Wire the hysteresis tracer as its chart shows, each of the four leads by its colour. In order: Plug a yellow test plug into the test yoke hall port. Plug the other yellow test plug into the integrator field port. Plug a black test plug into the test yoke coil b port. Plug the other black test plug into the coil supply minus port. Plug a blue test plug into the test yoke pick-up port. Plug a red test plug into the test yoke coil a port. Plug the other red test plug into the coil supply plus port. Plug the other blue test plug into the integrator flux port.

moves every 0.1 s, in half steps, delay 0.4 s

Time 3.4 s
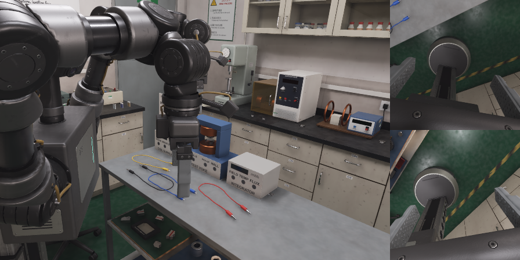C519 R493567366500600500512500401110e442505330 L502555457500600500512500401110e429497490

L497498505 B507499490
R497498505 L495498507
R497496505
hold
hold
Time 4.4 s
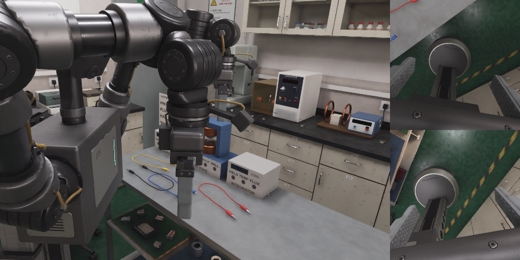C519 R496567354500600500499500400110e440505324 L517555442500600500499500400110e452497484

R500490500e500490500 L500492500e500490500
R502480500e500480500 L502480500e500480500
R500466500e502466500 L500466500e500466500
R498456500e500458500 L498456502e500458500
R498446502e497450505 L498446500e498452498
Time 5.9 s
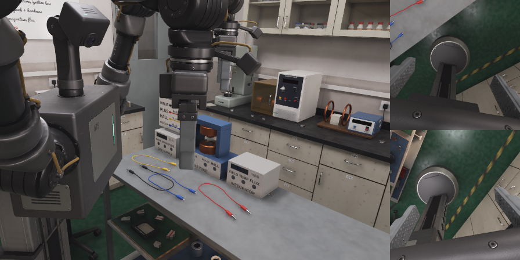C519 R496545354500600500499500400110e440485325 L517533442500600500499500400110e452478483

R500454500e500454500 L500454500e500454500
R500456500e500456500 L500456500e500454500
R500454500e500454500 L500454500e500454500
R500454500e500454498 L500454500e500454500
R500454500e500454500 L498454500e500454500
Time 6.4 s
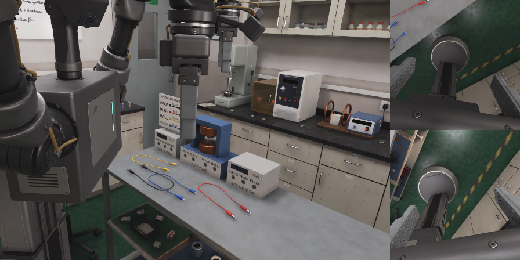C519 R496534354500600500499500400110e440474325 L517522442500600500499500400110e452466483

R498456500e500456498 L498456500e500454500
R498460500e501458496 L500460500e502454502
R500468500e504462489 L500468500e503456504
R500480500e505474493 L500480500e503470504
hold
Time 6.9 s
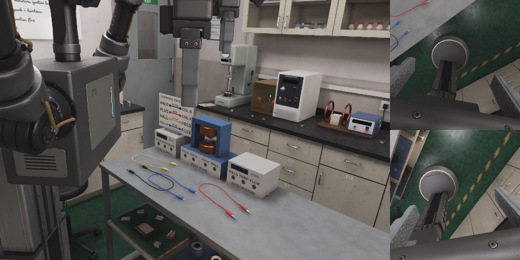C519 R496522354500600500499500400110e440463325 L517511442500600500499500400110e452455483

R500498500
hold
hold
hold
hold
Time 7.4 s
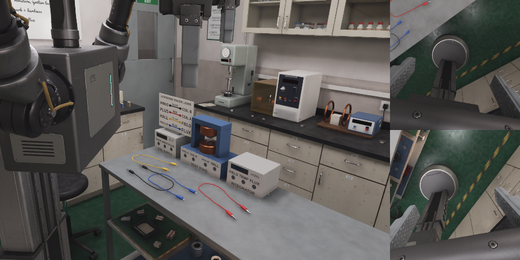C519 R496517354500600500499500400110e440455324 L517505442500600500499500400110e453447484

L500500500
L504504501496496503500
L506510501495494505500
L508516501491490508500
L510522500489488508500
L513528502488484510500
L514532501484480513500
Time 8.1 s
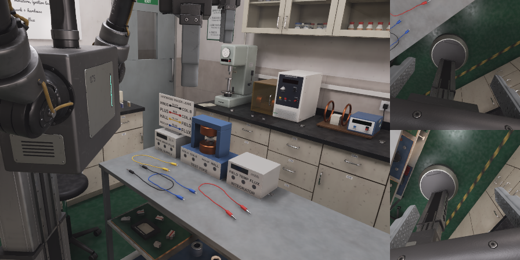C519 R496517354500600500499500400110e440455324 L517506442499600498500498400110e453447484

L516536501483476517500
L518540501481472520500
L521546502480470524500e565534563
L521550504478464526500
L524552508477460531500
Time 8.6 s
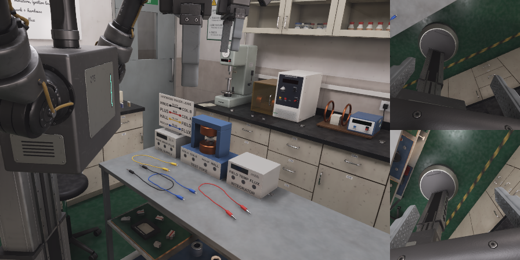C519 R496517354500600500499500400110e440455324 L520512442491599488514489402110e462449491

L524554510476456535500
L525556514477452539500
L526558518477448543500e565586596
L529560523478444547500
L530566529479440551500
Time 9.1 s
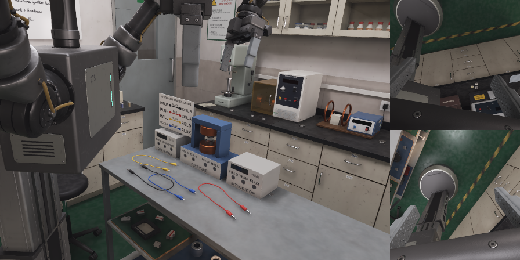C519 R496517354500600500499500400110e440455324 L525524443476591467545480413110e478459507

L531568537482436556500
L533572547483434560500
L533576557484432566500
L533580569484430570500
L531586580485428574500
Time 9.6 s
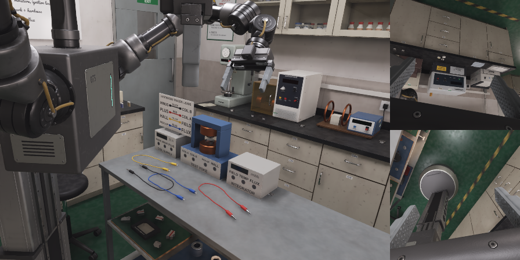C519 R496517354500600500499500400110e440455324 L532539448467571438584493447110e494481530

L529592592488426577500
L521598604488426579500
L516602617489426581500
L506606629491426583500
L495610639492424587500
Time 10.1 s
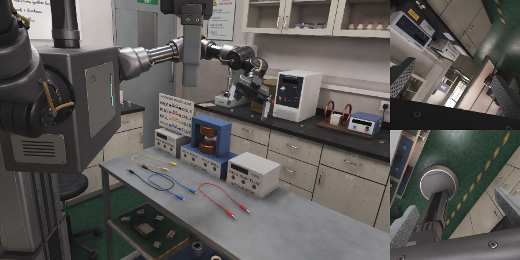C519 R497517354500600500499500400110e440455324 L541561466480543412587550505110e494520561

L485614647492422589500
L475618651492420591500e379556563
L469620652494420591500e389540551
L460628648495420594500e399526539
L453630641495420594500e412514529
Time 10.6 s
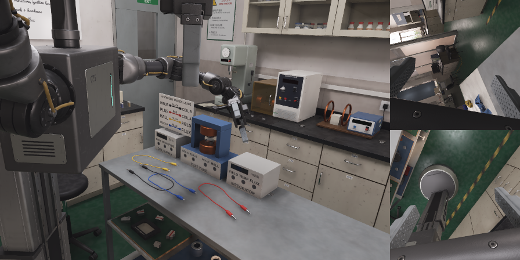C519 R496517354500600500499500400110e440455324 L543584494510533406527590535110e476540579

L447626632494420591500e429508521
L442624627494420587500e440504515
L437618620495420580500e454502513
L432610616496420576500e459500510
L425602612497420570500e461498507
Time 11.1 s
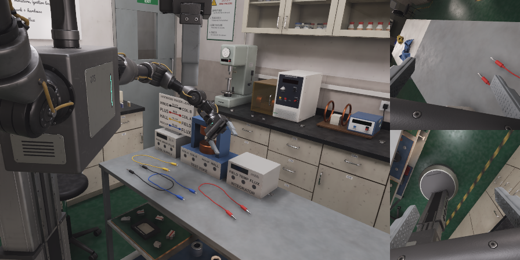C519 R496517354500600500499500400110e440455324 L534614530538549422437576517110e451549591

L421592610498422564500
L416582607500424557500
L417570601501428551500
L416560597504430546500
L417550591505434540500
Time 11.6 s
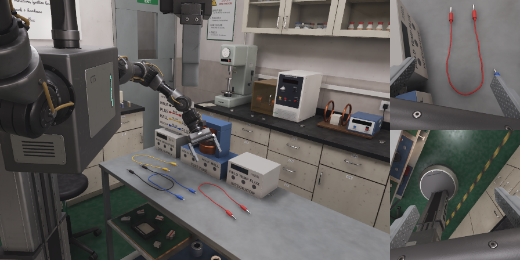C519 R496517354500600500499500400110e440455324 L518641559543574448411523460110e439549594

L419540590507436535500
L422534582507440529500
L428526574509446525500
L433520567510452523500
L440514562510458519500
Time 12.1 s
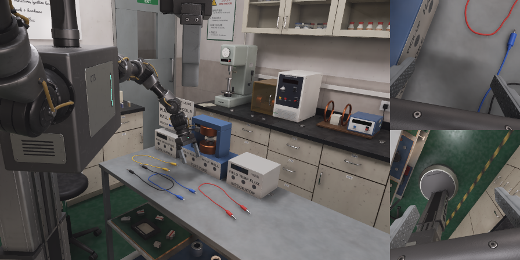C519 R496517354500600500499500400110e440455324 L497657583534590473447495415110e433547595

L447510553509462515500
L453508545506468511500
L462506538506472509500
L471504530505478507500
R500500500 L477502520505484505500
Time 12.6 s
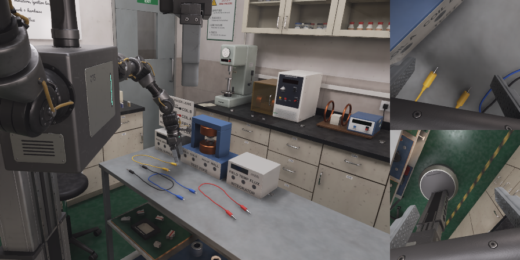C519 R496517354500600500499500400110e440455324 L481662600523597492487495401110e429544596

L486500513503492504500
hold
hold
L500500500
hold
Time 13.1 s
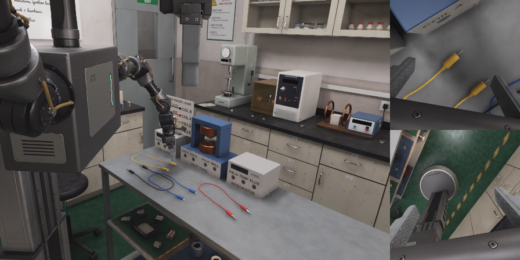C519 R496517354500600500499500400110e440455324 L473663608518598501507499400110e428543596

hold
L500506500500500500460
L500514500500498500460
L502526502500498500460
L504532501500500500460
L507536503502500500460
L506536501
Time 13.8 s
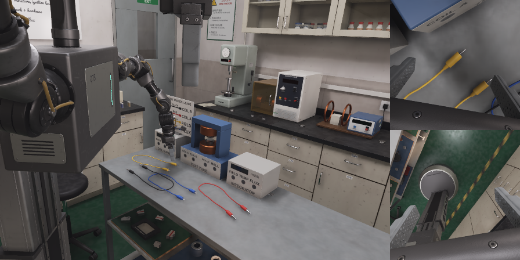C519 R496517354500600500499500400110e440455324 L473664609518598501508500400103e428543596

L504534501
L504530501
L504526501
L504520499
L502514500
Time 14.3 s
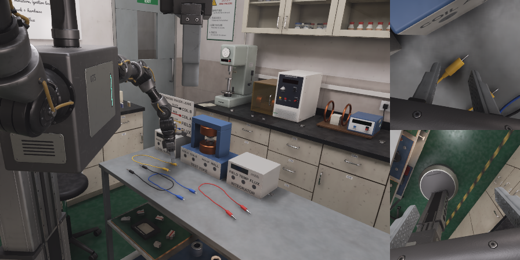C519 R496517354500600500499500400110e440455324 L474672609518598502508500400042e431549595

L502508500
hold
L500500500
L500500500500500500460
L500500500500500500460
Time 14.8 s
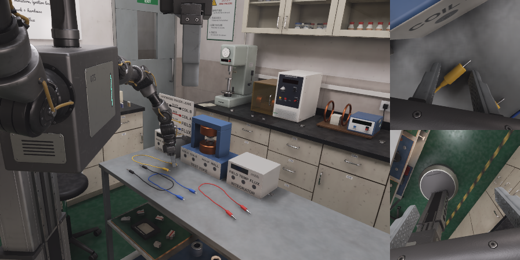C519 R496517354500600500499500400110e440455324 L475677609518598502509500400042e433555594

L500500500500500500460
hold
L500500498500500500472
L500500498
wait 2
L500482500
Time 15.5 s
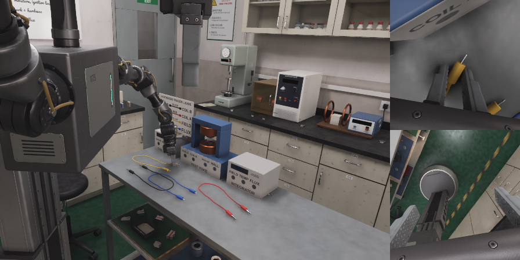C519 R496517354500600500499500400110e440455324 L475677609518598502509500400014e433555593

L502462498500498500500
L516432485500490500500
L534418465498478500500
L562430438500468500500
L582458418500460500500
L596484403500456500500
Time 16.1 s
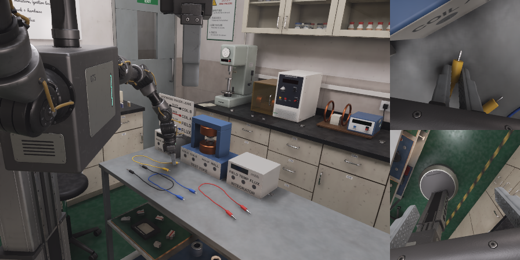C519 R496517354500600500499500400110e440455324 L475673609518598502509500400012e431550595

L596490405500456498500
L596494403500456498500
L594494405500456498500
L595496409502458500500e594558458
L595502419502460500500
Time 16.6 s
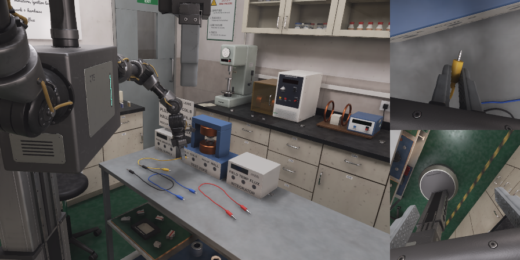C519 R496517354500600500499500400110e440455324 L490661594517598507535500406012e434549594

L584520450502470500500
L568536481500482500500
L542536506
L523526512
L508512509
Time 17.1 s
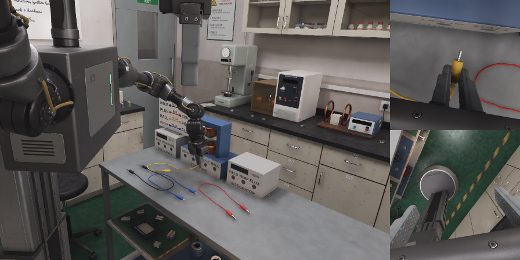C519 R496517354500600500499500400110e440455324 L513660572515598513566500425012e454563586

L501504504
hold
hold
hold
L501500504
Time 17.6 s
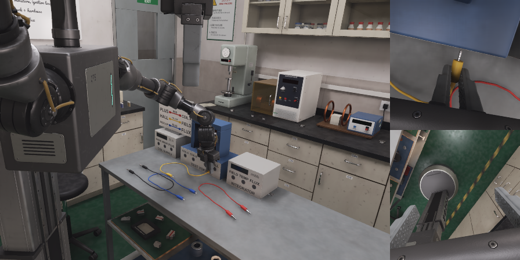C519 R496517354500600500499500400110e440455324 L523667571514598514572500430012e463570579

L501500508
L506498511
L510498512
L514498512
L515500514
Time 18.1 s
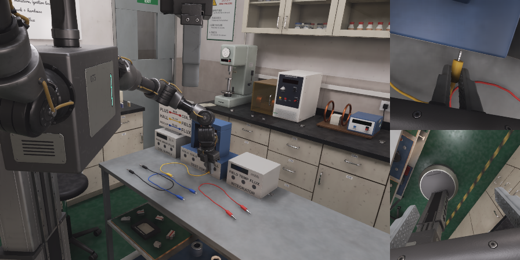C519 R496517354500600500499500400110e440455324 L523667571514598514571500430012e463570579

L519500517
L519500517
L517500517
hold
hold
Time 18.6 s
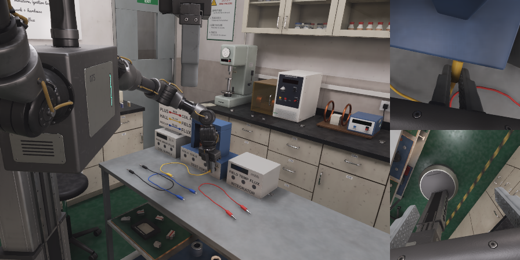C519 R496517354500600500499500400110e440455324 L525667573513598514571500430012e464570579

hold
L505500503
L500500498
hold
hold
hold
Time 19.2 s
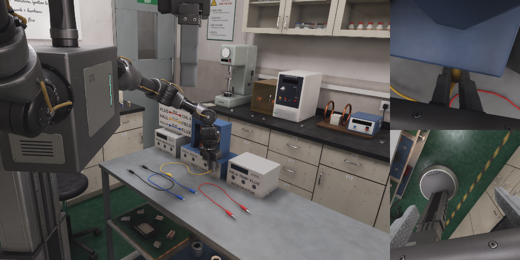C519 R496517353500600500499500400110e440455324 L526667575513598513571500430012e465570578

hold
hold
L498500498500500500512
hold
hold
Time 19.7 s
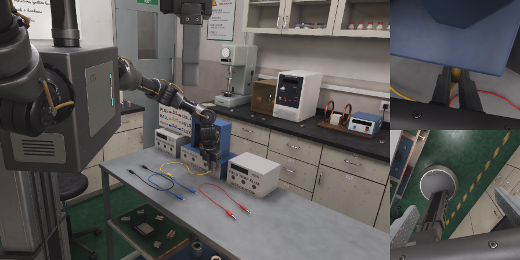C519 R496517354500600500499500400110e440455324 L526667575514598514572500430012e464570578

hold
L498490498
L495476495
L475460495500512500500
L440452495500532500500
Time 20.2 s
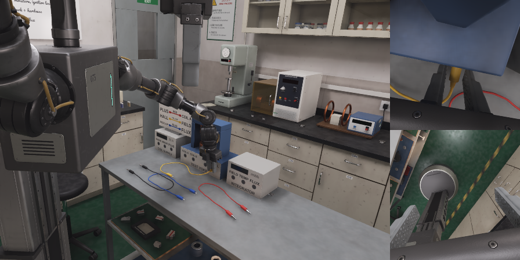C519 R496517354500600500499500400110e440455324 L526667574514598514572500430024e464570578

L405458501500560502500
L383480507498584502500
L370502512498600502500
L364512515498606502500
L368512514498608500500
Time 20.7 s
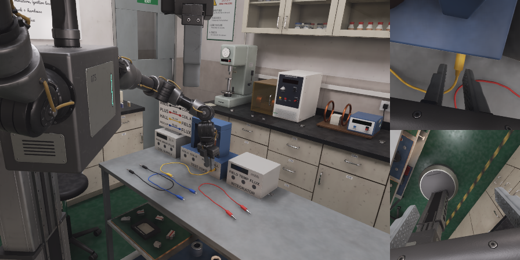C519 R497517354500600500499500400110e441455324 L521661573515598513565500424024e459565583

L370512514498606500500
L380514512498596500500
L400516508500580502500
L430520505500560500500
L462522503500540500500
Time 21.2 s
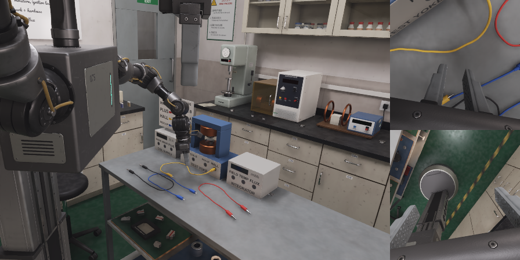C519 R496517354500600500499500400110e440455324 L491660576518598499492501400024e436550594

L484520501500522500500
L498512498500510500500
hold
hold
hold
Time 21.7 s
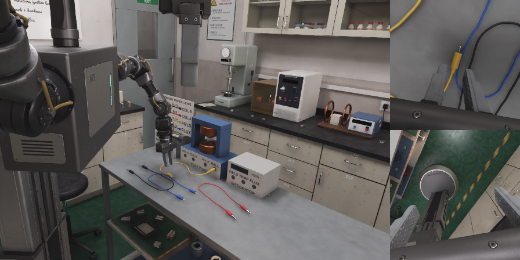C519 R496517354500600500499500400110e440455324 L470664578514598489436500423024e428543596

hold
L504516497
L505536495
L507550493
L505548495500498500500
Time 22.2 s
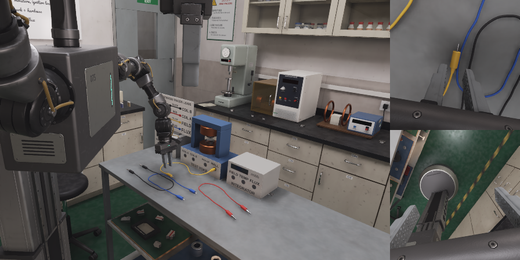C519 R496517354500600500499500400110e440455324 L469665578513598488432500426024e428544596

L505536495
L504524497
L507510503
L510502510
L513500514
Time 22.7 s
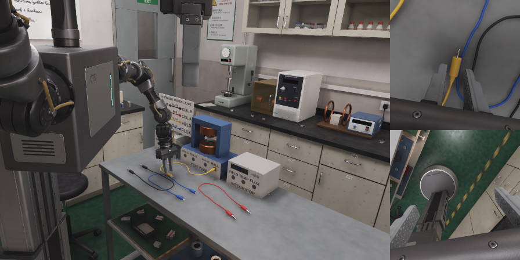C519 R496517354500600500499500400110e440455324 L471673577513598488433500426024e431551595

L513500514e510502498
L508504509e510504498
L505506505e510504498
L500508500
hold
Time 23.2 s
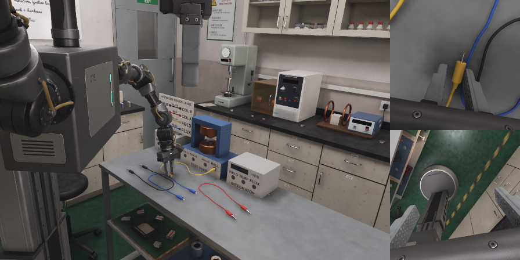C519 R496517354500600500499500400110e440455324 L472676578513598488433500426024e432554594

L500504500
L500504500500500500476
hold
hold
hold
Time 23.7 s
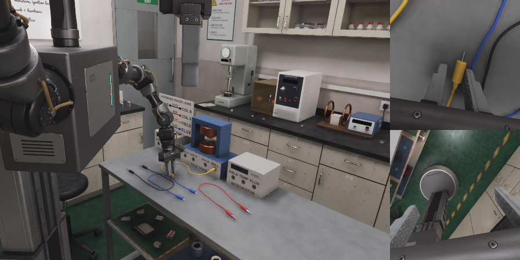C519 R496517354500600500499500400110e441455324 L473677579513598488433500426024e434554594

hold
hold
L502486502
L506466501502496500500
L523436492500482500500
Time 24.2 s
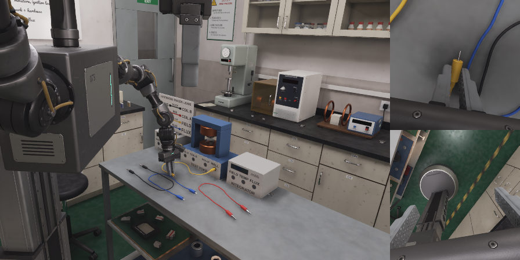C519 R496517354500600500499500400110e441455324 L473677579513598488433500426012e434554594

L544418476500466500500
L575430456500444500500
L603458440500430500500
L619482431498420500500
L622490433498418500500
